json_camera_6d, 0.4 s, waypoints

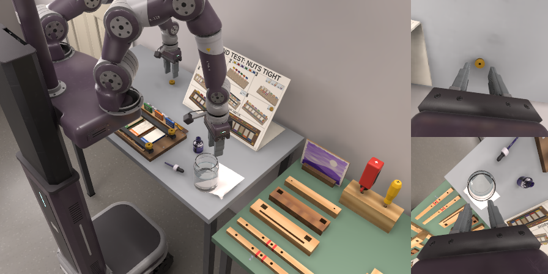R 33 34 1190, -2 73 68, -35 -64 68, 37. L -157 -297 1714, -2 75 66, -71 -48 51, 43. Base. Camera 1828, 2 -74 -68
{"right": {"position": [0.033, 0.034, 1.190], "rotation": [-0.936, 0.226, -0.270, -0.352, -0.639, 0.684], "gripper": 0.037}, "left": {"position": [-0.157, -0.297, 1.714], "rotation": [-0.700, 0.461, -0.544, -0.713, -0.479, 0.511], "gripper": 0.043}, "base": [0.000, 0.000, 0.000]}

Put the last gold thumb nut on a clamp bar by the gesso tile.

{"right": {"position": [0.033, 0.034, 1.189], "rotation": [-0.936, 0.226, -0.271, -0.352, -0.640, 0.683], "gripper": 0.036}, "left": {"position": [-0.157, -0.262, 1.749], "rotation": [-0.674, 0.491, -0.552, -0.738, -0.468, 0.486], "gripper": 0.043}, "base": [0.000, 0.000, 0.000]}
